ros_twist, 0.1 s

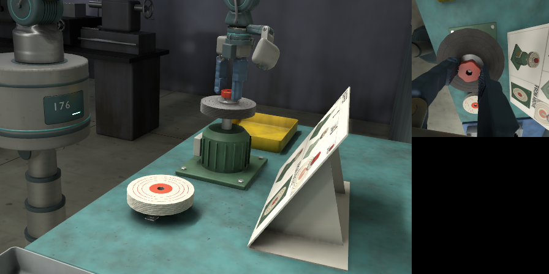R 704 155 221, 1 0 -100, 99 -14 1, 43. Camera 1328 -778 489, -57 75 -33, 78 62 5

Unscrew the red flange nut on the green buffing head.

twist: {linear: {x: -0.012, y: 0.052, z: 0.001}, angular: {x: -0.03, y: 0.00, z: 2.18}}
gripper: {position: 0.034}
